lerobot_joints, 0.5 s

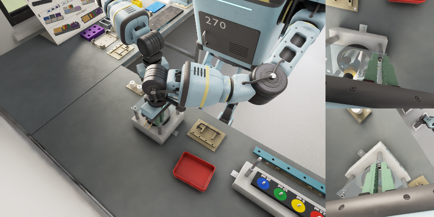R joints 115 34 -104 113 -91 78 -163, 432 -129 139, 1 0 -100, -88 48 -1, 8. L joints 98 3 -77 65 73 -95 147, 553 -11 138, 0 0 -100, 100 -5 0, 10. Torso joints 456. Base. Camera 872 272 781, -46 -38 -80, -60 80 -3
{"right_j1.pos": 115.4, "right_j2.pos": 34.4, "right_j3.pos": -104.1, "right_j4.pos": 112.7, "right_j5.pos": -91.1, "right_j6.pos": 78.0, "right_j7.pos": -163.2, "right_grip.pos": 8, "left_j1.pos": 97.5, "left_j2.pos": 2.8, "left_j3.pos": -76.9, "left_j4.pos": 64.7, "left_j5.pos": 72.9, "left_j6.pos": -95.5, "left_j7.pos": 146.8, "left_grip.pos": 9, "t1.pos": 456.2, "forward.pos": 0.0, "left.pos": 0.0, "turn_left.pos": 0.0}

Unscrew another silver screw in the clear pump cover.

{"right_j1.pos": 115.2, "right_j2.pos": 34.4, "right_j3.pos": -103.9, "right_j4.pos": 112.7, "right_j5.pos": -91.1, "right_j6.pos": 78.2, "right_j7.pos": -156.9, "right_grip.pos": 21, "left_j1.pos": 97.7, "left_j2.pos": 2.8, "left_j3.pos": -77.2, "left_j4.pos": 64.7, "left_j5.pos": 73.2, "left_j6.pos": -95.3, "left_j7.pos": 140.6, "left_grip.pos": 14, "t1.pos": 456.2, "forward.pos": 0.1, "left.pos": 0.0, "turn_left.pos": 0.0}
